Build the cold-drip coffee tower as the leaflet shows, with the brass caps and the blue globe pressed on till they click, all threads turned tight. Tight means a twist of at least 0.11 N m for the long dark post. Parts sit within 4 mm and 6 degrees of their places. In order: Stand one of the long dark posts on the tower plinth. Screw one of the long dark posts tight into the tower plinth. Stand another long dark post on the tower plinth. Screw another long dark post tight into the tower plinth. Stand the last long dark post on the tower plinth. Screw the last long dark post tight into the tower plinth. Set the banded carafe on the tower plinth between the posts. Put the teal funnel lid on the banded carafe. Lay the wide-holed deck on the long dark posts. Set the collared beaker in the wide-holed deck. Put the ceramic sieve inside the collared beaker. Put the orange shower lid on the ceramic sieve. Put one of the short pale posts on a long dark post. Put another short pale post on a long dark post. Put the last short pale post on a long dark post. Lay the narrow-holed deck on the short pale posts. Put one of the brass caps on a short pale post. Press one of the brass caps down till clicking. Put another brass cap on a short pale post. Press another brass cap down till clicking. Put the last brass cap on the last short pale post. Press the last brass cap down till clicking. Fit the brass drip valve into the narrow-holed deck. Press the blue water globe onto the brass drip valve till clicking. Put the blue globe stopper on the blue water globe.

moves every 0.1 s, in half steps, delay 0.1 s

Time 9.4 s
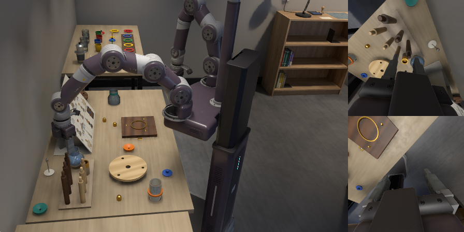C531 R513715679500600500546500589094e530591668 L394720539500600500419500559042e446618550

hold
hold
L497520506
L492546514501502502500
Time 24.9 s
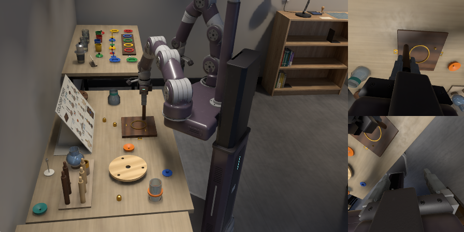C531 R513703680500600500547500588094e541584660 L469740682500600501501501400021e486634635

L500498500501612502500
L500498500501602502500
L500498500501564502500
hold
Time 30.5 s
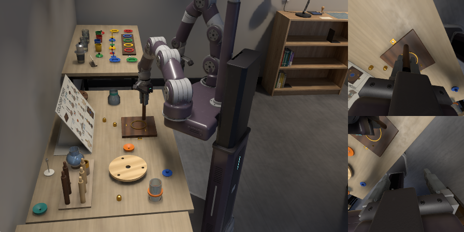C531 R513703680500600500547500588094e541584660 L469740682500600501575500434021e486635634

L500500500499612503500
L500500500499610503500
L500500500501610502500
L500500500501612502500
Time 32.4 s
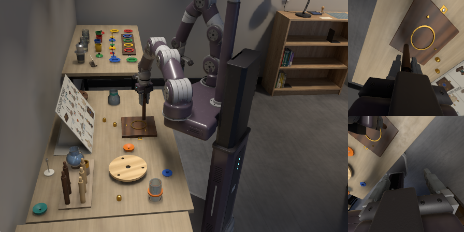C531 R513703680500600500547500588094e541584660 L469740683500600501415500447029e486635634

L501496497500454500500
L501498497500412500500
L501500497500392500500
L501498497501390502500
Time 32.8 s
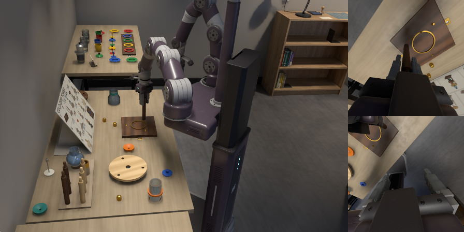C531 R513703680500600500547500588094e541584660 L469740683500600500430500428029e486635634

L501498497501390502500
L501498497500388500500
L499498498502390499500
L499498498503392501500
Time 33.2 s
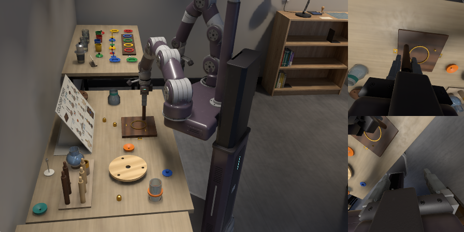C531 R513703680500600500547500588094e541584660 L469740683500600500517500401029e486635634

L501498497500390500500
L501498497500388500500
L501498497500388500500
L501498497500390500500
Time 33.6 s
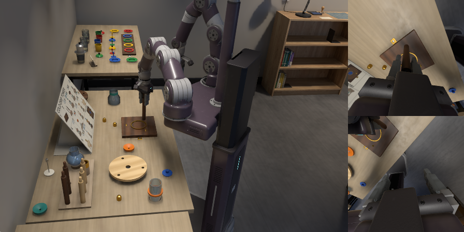C531 R513703680500600500547500588094e541584660 L469740683500600501585501447029e486635634

L501498497500390500500
L502498499503390501500
L502498499503390501500
L501498497500390500500
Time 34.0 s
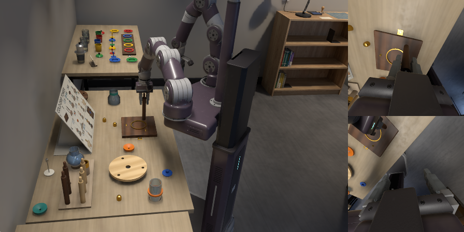C531 R513703680500600500547500588094e541584660 L469740683499600501596500527029e486635634

Re502500499 L501498497500390500500e497496506
L501498497502390499500
R501498497 L501498497502388499500
L501500497500390500500
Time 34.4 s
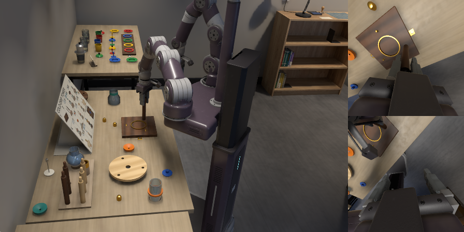C531 R513703680500600500547500588094e541585660 L469740683500600500554500584029e486634635

L501500497500390500500
L501498497501390502500
L499496498501390502500
L501498497503398501500
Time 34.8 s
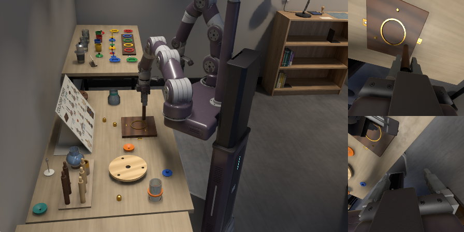C531 R513703680500600500547500588094e541585660 L469740683500600500463500593029e486635635

L501498497502436499500
L501498497500476500500
L500498500
L500498500500500500471
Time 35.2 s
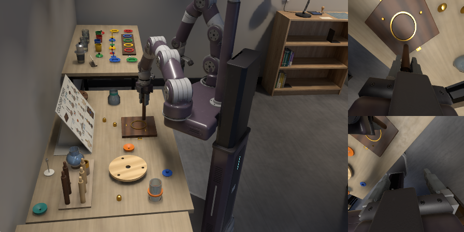C531 R513703680500600500547500588094e541585660 L469740682500600500423500564029e486635635

hold
L499498498
hold
L499498498503508501500
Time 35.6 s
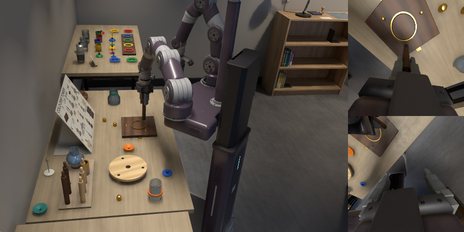C531 R513703680500600500547500588094e541585660 L469740683500600500423500564021e486635635

L499498498500548500500
L499498498500590500500
L499498498500606500500
L499498498500612500500
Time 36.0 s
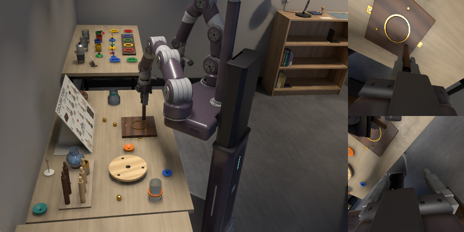C531 R513703680500600500547500588094e541585660 L469740682500600500458500591021e486635635

L497498499500614500500
L498498501500612500500
L498498501500610500500
L498498501500612500500
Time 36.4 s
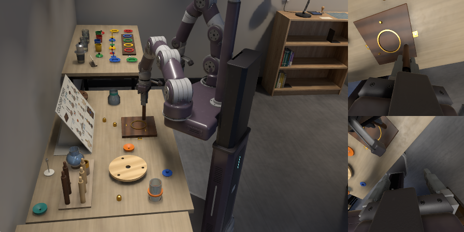C531 R513703680500600500547500588094e541585660 L469740682500600501540499592021e486635635

L498498501498612501500
L498498501498614501500
L499498503498612501500
L499498503498612501500
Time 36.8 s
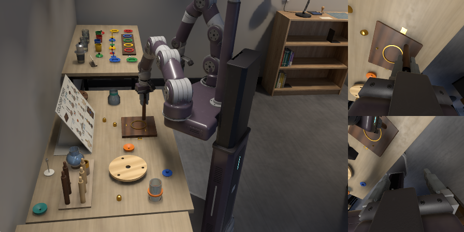C531 R513703680500600500547500588094e541585660 L469740682500600501595500532021e486634635

L499498503498612501500
L501498502498612501500
L501498502498610501500
L501498502498610501500
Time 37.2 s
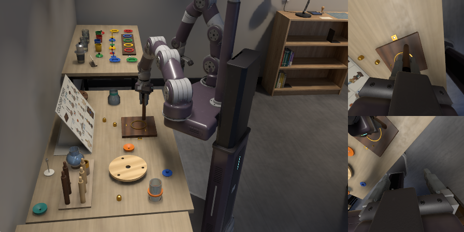C531 R513703680500600500547500588094e541585660 L469740682500600501587500451021e486635635

L501498502499612503500
L501498502499612503500
L503498501499612503500
L503498501499612503500
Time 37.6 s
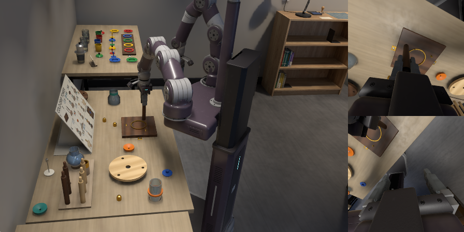C531 R513703680500600500547500588094e541585660 L469741682501600501532501405021e485635635

L503498501499614503500
L500498500500614500500
L498498501499614498500
L498498501500604500500
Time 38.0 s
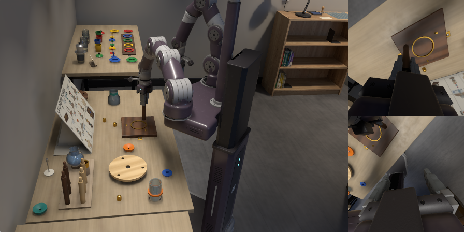C531 R514703680500600500547500588094e541585660 L469741682499600501451500413021e486635635

L502498499500568500500
L503498498500524500500
L503498496500506500500
hold
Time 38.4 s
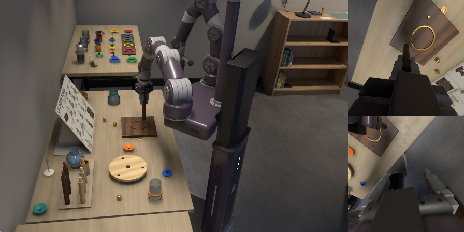C531 R513703680500600500547500588094e541585660 L469741683500600501416500446021e486635635

L503498496498502501513
hold
L503498496500502500500
hold
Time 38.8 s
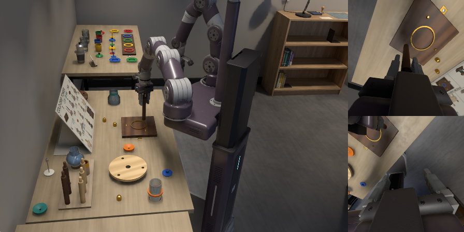C531 R513703680500600500547500588094e541585660 L469741683500600500415500447034e486635635

L499496498
L499476498
L499454498
L501434497
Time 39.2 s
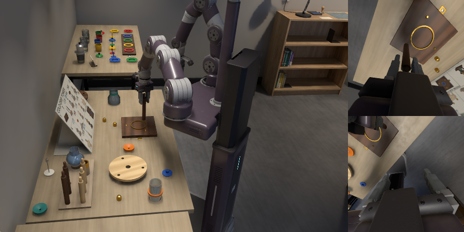C531 R513703680500600500547500588094e541585660 L469737683500600501415500447034e486633634

L501420493500496500500
L492420477500472500500
L479430454498446501500
L465456425498424501500
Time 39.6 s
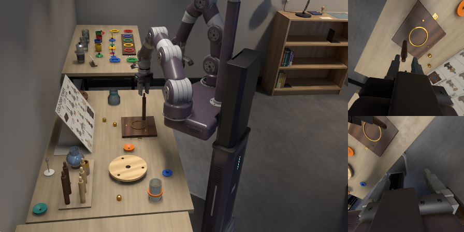C531 R513703680500600500547500588094e541585660 L468721680499600501423500436034e487621629

L455484404500410500500
L451498392500404500500
L451500392499404498508
L452500394497404499500
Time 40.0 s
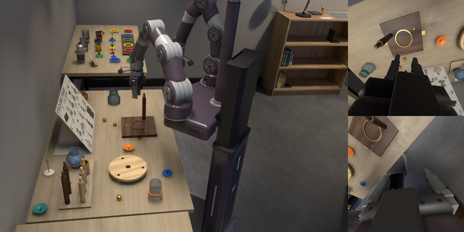C531 R513703680500600500547500588094e541585660 L458718659499600501480501402034e482611618

L452502394498404501500
L451502392498404501500
L452500394498404501500
L452500394498404501500
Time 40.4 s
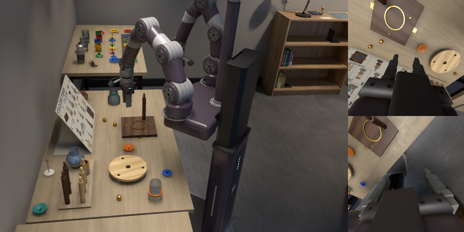C531 R513703680500600500547500588094e541585660 L447718637500600501549501413042e476605607

L452502394497402499500
L452502394498402501500
L452502394498404501500
L452500394498404501500
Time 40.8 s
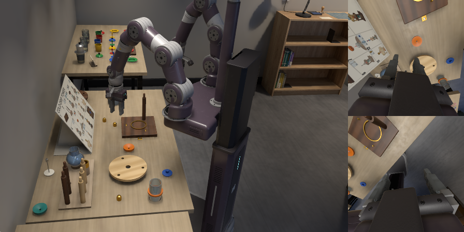C531 R513703680500600500547500588094e541585660 L436718614500600501595500468042e469603594

L450500395498404501500
L451502397498404501500
L451502397497402499500
L451500397497404499500
